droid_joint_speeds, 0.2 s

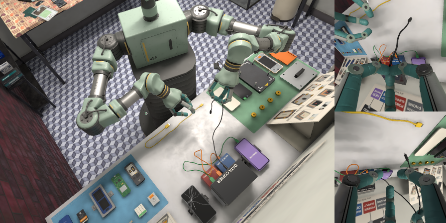R joints 86 28 -87 141 77 -84 47, 385 35 949, 36 55 -75, -20 83 52, 32, tips 0 -24 147, 21 12 146, -21 12 146. L joints 83 51 -55 130 126 -106 55, 433 152 1038, 30 -40 -86, -47 73 -50, 0, tips 0 6 133, 7 -5 134, -7 -4 134. Torso joints 309. Base. Camera 871 -105 1873, -49 4 -87, 30 95 -12

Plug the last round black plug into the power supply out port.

[-0.07, -0.02, 0.07, -0.10, 0.12, 0.10, 0.48, 0.77, 0.000, 0.000, 0.000, 0.000, 0.000, 0.000, 0.000, 0.000, 0.000, 0.00, 0.00, 0.00, 0.00, 0.00, 0.00, 0.00, 0.99, 0.000, 0.000, 0.000, 0.000, 0.000, 0.000, 0.000, 0.000, 0.000, 0.000, 0.000, 0.000, 0.00]
